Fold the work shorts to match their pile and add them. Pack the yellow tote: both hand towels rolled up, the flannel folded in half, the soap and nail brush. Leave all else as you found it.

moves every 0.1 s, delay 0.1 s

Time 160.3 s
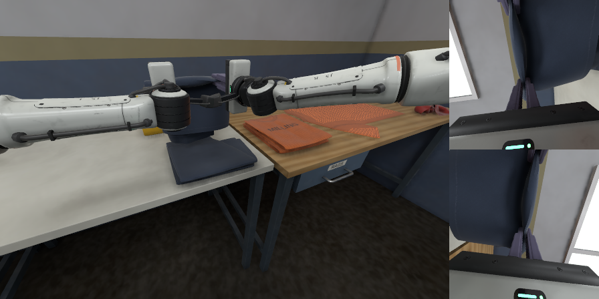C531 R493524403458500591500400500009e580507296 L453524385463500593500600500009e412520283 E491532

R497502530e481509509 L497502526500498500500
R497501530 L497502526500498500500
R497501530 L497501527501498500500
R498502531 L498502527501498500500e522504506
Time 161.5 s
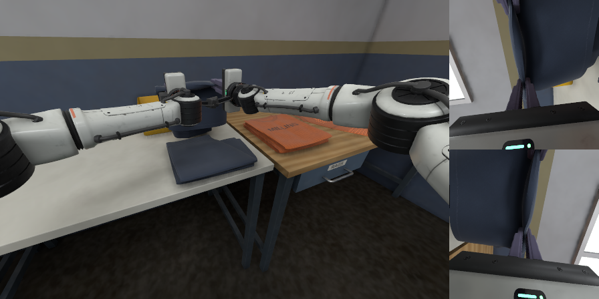C531 R491532425458500591500400500009e565521305 L451532405458500591500600500009e427528289 E491532

R507508488 L505509487
R507507485 L506508484
R507508485 L506508484
R508508485 L506508484
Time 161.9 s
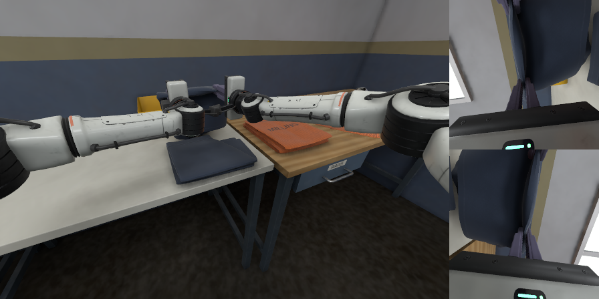C531 R493536419458500591500400500009e571523305 L454536399459500591500600500009e425529289 E491532

R508507485e515496496 L506508485
R507507485e515496495 L506507485
R507507485 L506508484
R508508485 L506508484
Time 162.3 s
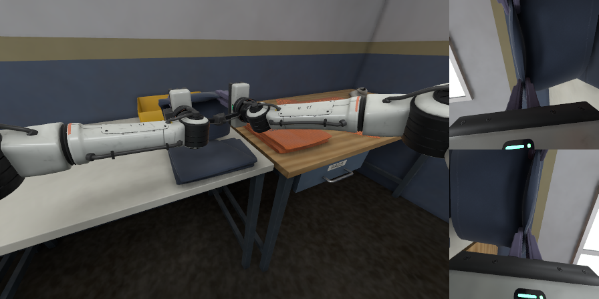C531 R496540413458500591500400500009e578522303 L457540392459500591500600500009e423530289 E491532

R507507486 L506508486e500500500
R504504491 L503505491e501498500
L501501497
R501500500
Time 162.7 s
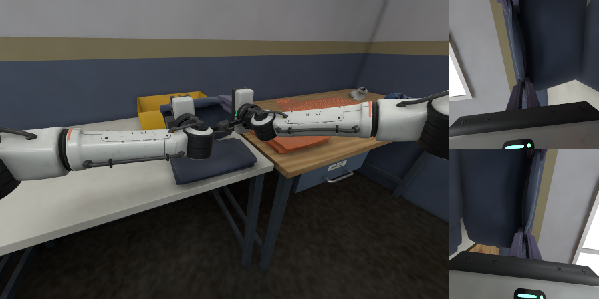C531 R498542408458500591500400500009e583523302 L458543388458500591500600500009e423530289 E491532

hold
hold
hold
hold
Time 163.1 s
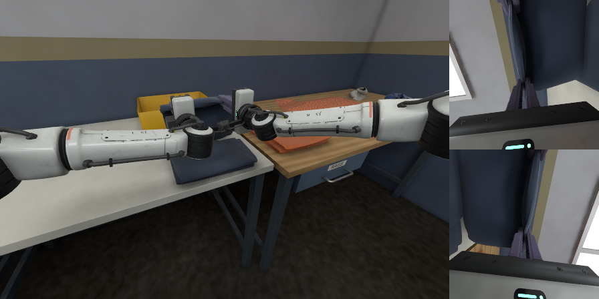C531 R498542408458500591500400500009e583523302 L459542388458500591500600500009e423530289 E491532

hold
hold
hold
hold
